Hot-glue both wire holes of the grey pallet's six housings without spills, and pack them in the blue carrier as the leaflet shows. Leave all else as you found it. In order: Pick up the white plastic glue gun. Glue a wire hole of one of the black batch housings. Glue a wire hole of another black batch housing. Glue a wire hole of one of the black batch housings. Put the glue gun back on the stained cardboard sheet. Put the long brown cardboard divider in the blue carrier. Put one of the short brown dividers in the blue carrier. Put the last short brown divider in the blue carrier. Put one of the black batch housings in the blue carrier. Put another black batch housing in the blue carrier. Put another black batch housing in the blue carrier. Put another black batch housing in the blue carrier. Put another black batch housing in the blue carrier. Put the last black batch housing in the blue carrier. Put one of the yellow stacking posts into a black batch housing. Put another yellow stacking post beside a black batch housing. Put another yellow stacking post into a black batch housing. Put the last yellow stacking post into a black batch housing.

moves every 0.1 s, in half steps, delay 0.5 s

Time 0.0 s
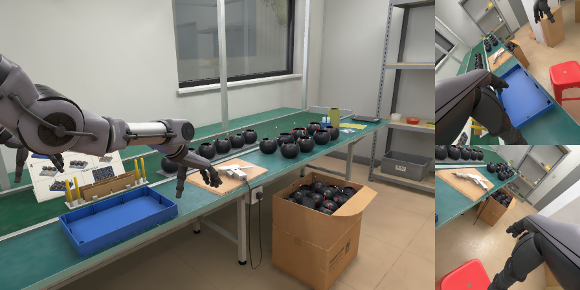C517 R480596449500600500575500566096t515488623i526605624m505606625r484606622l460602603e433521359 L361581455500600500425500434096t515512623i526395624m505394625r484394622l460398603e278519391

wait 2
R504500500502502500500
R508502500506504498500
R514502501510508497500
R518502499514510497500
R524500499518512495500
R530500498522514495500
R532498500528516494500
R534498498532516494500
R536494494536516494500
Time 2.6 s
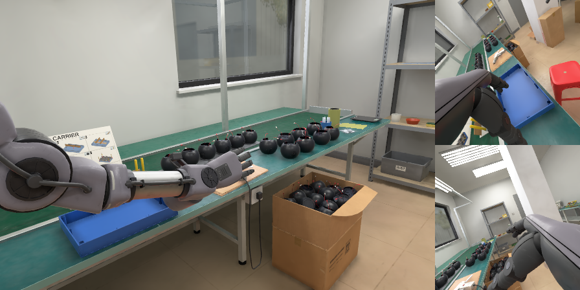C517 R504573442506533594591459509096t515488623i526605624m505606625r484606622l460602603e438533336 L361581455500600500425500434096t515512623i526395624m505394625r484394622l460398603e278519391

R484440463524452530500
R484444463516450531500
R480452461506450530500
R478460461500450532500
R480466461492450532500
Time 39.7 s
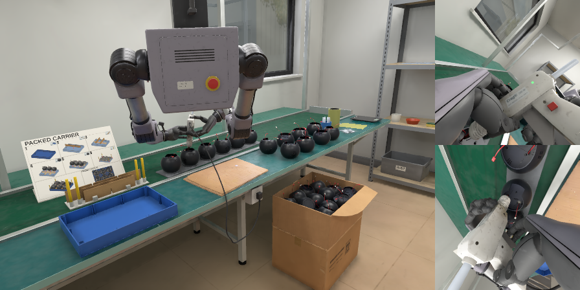C517 R461590637406481473481598495066t515507624i524590626m505587625r486584621l464584609e523580569 L458603652599512496495508400039t515483625i523429625m505429626r488434622l468435609e419576554

Lr499505499
L500498500r499505499
R502502498 Lr499505499
Lr499505498
L500498500r499505498
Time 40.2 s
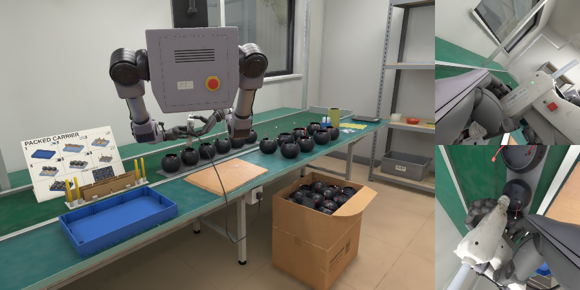C517 R461590637406481473481598495065t515508624i524588626m505586625r486582621l464583609e523580568 L457603652599512496495508400039t515483625i523429625m505429626r488434622l468435609e419576554

R500500500 Lr499505498
Lr499505499
Rt501509500 Lr499504499
R500498500t501521498i500492500m500492499 Lr499504499
R502494500t503536493i499484499m500488498 L500498500r499505499
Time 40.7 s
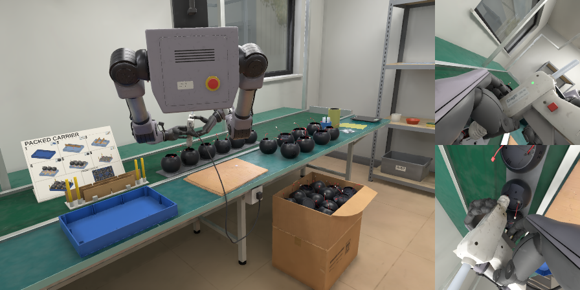C517 R461590637406481473481598495065t515507624i524588626m505586625r486582621l464583609e523581568 L458603652599512496495508400039t515483625i523429625m505429626r488434622l468435609e419576553

R502492498t503543489i499481498m500485497 Lr499505499l500502499
R502492500i499482498m500486497 Lm500512496r499505498l500502499
R502496500t505539487i498478496m500480496r500496500l501496500 Lr499506498l500504499
R502496502t505539487i498477496m500479496r501493500l501493500 Lr499505498l500503500
Rr501493500l501493500 Lr499505499l499502500
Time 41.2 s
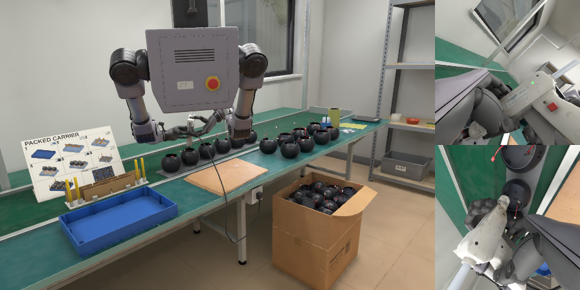C517 R461590637406481473481598495062t515509624i524586626m505586625r486582621l464583609e523581568 L458603652599512496495508400039t515483625i523429625m505429626r487433622l468435609e420576553

Lr499504499l499502500
Lr499504499l500503499
Lr499505499l500503499
Lr499505499l499502500
Lt508457484r499505499l499502500
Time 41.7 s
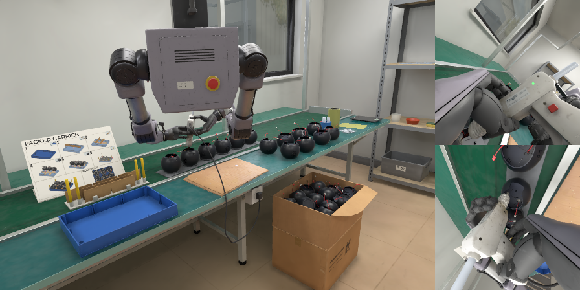C517 R461588636406481473481598495048t514518624i524581625m505581625r486580622l465580609e523581568 L458603652599512496495508400039t514483624i523430625m505429626r487433622l468435609e420576553

Lr499505499l499502500
Lr499505499l499502500
Lr499505499l499502500
Lr499505498l499503500
Lr499505498l499503499
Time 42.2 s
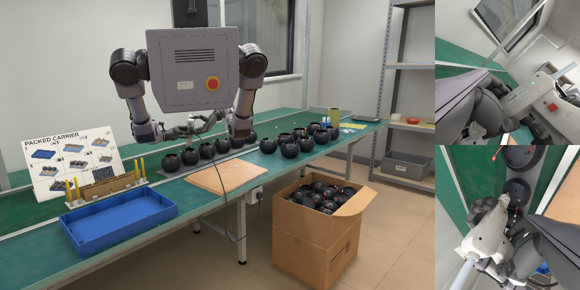C517 R461588636406480473481598494048t515518624i524581626m505581626r487574622l466575609e523581568 L458603652599512496495508400039t515483625i523429625m505429626r487433622l468435609e420576553

Lr499505499l499503499
Lr499504499l499502500
R500502500t502525494i499487498m500488497 Lr499504499l499502500
R500506500t500504500i500498500m500498500 Lr499505499l499502500
R500508500t500499500i500501500m500501500r500501500l500501500 Lr499505499l499503500
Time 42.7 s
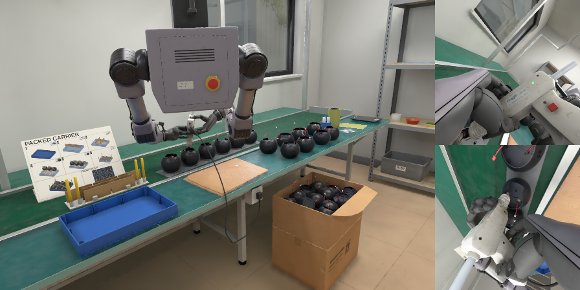C517 R461588636406480473481598494048t515518624i524581626m505581626r487574622l466575609e523581568 L458603652599512496495508400039t515483625i523429625m505429626r488434622l468435609e420576553

Lr499505499l499503500
Ri500499500r500502500l500502500 L500500502r499505499l499503499
Rt500504500i500499500m500499500r500502500 Lr499505499l499501500
Rt499502500i500501500m500501500r500504500l499504500 Lr499505499l499501500
Rt499497500i500505500m500505500r499509500l498508500 Lr499505498l499502500
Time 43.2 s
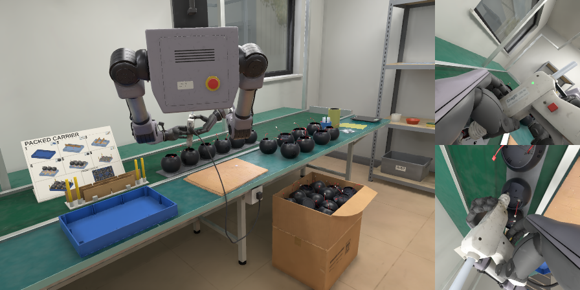C517 R461588636406480473481598494050t515516624i524581626m505581626r487574622l466575609e523581568 L458603652599512496495508400039t515483625i523429625m505429626r487434622l468435609e420576553

R500498502t499493500i501508500m500508499r499512500l498511500 L500496502r499505498l499502500
R500494502t499491499i501509499m500509498r499510500 L502488502r499505499l499501500
R504482504i500505499m500505499 L506476504r499504499l499501500
R510466503t500498500i500499500m500499500l499502499 L510462503r499504499l499501500
R508448495t500501501i500496501m500496501r500501500 L508444495r499505499l499501500
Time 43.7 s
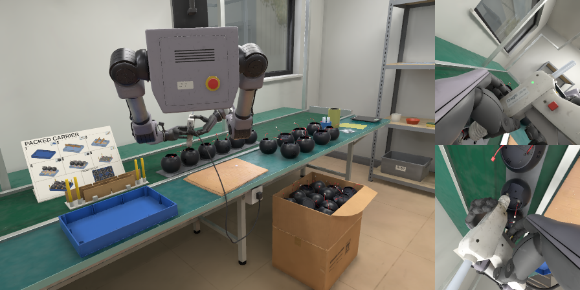C517 R462589637406481473481598495062t516510625i524587626m505586626r487577622l466577610e523581568 L458603652599511496495508400039t516483625i523429625m505430625r488434622l468436609e420576553

R503428478m500496501 L503424478r499505499l499501500
R498432472i500497500m500497500 L498432472r499505499l499501500
R497464482i500497500 L497462482r499505498l499501499
Lr499505498l499501499
Lr499505498l499502500
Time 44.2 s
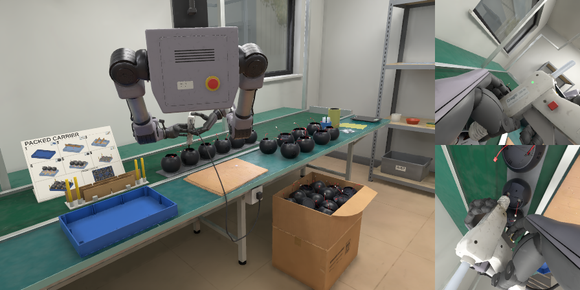C517 R462585637406481473481598495080t515501624i525596625m505595625r485590622l463588609e524580569 L459598652599512496495508400039t516483625i523429625m505430625r488434622l468436609e421577552

Lt506457485i499523493r499504499l499501500
Li499523493r499504499l499502500
Li499523493r499504499l499502500 B502496500
Lr499504499l499502500 B508486500
Lr499504499l499502500 B516472500
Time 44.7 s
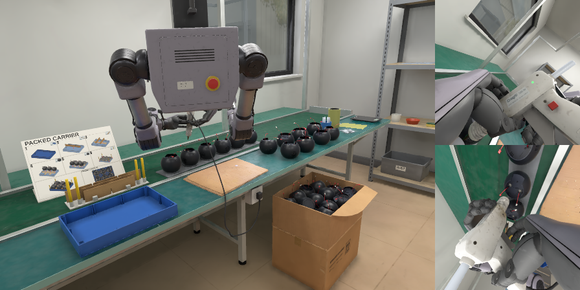C517 R462573632406481473482598495074t515502625i524591626m505591625r485591622l464587610e524581567 L459586648599512496495507400039t516483625i523429625m505430625r488434622l468436609e425581545

Lr499504499l499501500 B523461500
Lr499504499l499501500 B527454500
Lr499505499l499502500 B527454500
Lr499505499l499502500 B523460500
Lr499505499l499502499 B517471500
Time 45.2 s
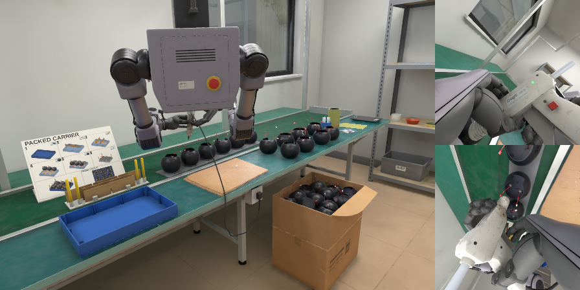C517 R464573634406480473481598495073t515502625i524590626m505591625r485591622l464587610e527581569 L460586649599512496495507400039t516483625i523429625m505430625r488434622l468436609e427581547

Lr499505498l499501499 B509484500
R496500498 Lr499505498l499501500
Lr499505499l499501500
Lt506457485r499504499l499502500
Lr499504499l499502500
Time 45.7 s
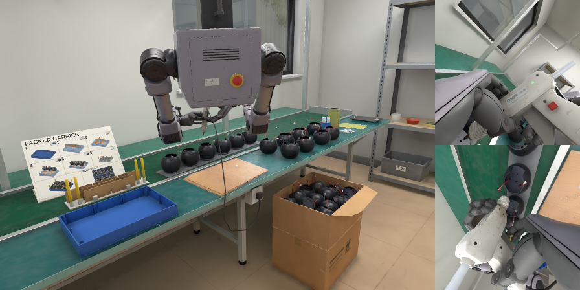C517 R485573653406481473482598495073t515502625i524590626m505591625r485591622l464587610e546581587 L481585668599511496495508400039t516483625i523429625m505430625r488434622l468436609e447581565

Lr499505498l499502500
Lr499505498l499502500
Lr499505499l499502500
Lr499504499l499502500
Lr499504499l499501500
